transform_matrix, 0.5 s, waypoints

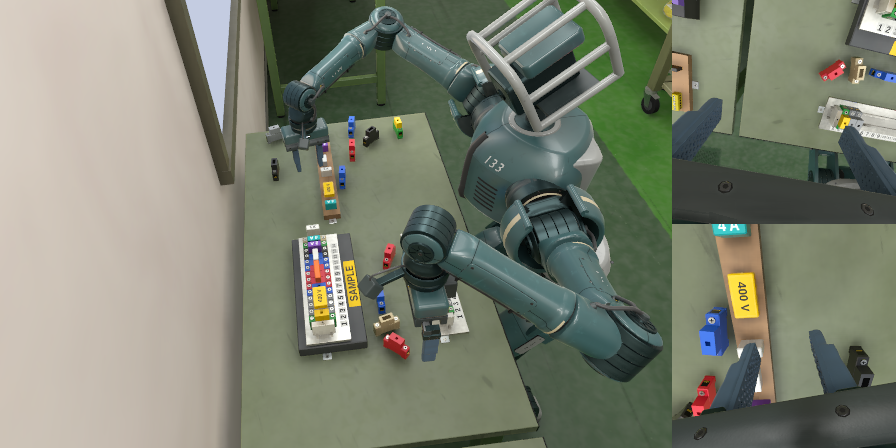R 499 -231 90, 0 0 -100, 98 19 0, 47. L 337 401 279, 0 -1 -100, -1 -100 1, 110. Base. Camera 465 873 1028, -1 -68 -73, -99 9 -7
right matrix: -0.189 0.982 -0.004 0.499 0.982 0.189 -0.004 -0.231 -0.003 -0.004 -1.000 0.090; gripper: 0.047
left matrix: 1.000 -0.008 -0.001 0.337 -0.008 -1.000 -0.010 0.401 -0.001 0.010 -1.000 0.279; gripper: 0.110
base: 0.000 0.000 0.000

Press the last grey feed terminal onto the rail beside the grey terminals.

right matrix: -0.283 0.959 0.001 0.572 0.959 0.283 -0.007 -0.422 -0.007 -0.001 -1.000 0.087
left matrix: 1.000 -0.008 -0.002 0.338 -0.008 -1.000 -0.009 0.401 -0.002 0.009 -1.000 0.279
